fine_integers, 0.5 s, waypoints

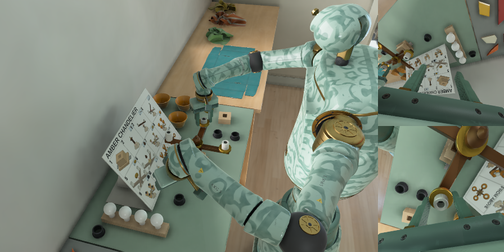R 498 -114 153, 0 0 -100, 78 62 0, 47. L 481 365 325, 35 -33 -88, 68 73 -1, 62. Base. Camera 247 920 1047, 22 -72 -66, -96 -27 -3
49802,-11382,15250,-13639,-28274,-11,4744,48060,36529,32474,9691,24844,-2549,6250,0,0,0

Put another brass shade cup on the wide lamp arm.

49752,-11418,13978,-13694,-28201,-42,3764,48052,36531,32478,9690,24843,-2549,6250,-18,-54,-4
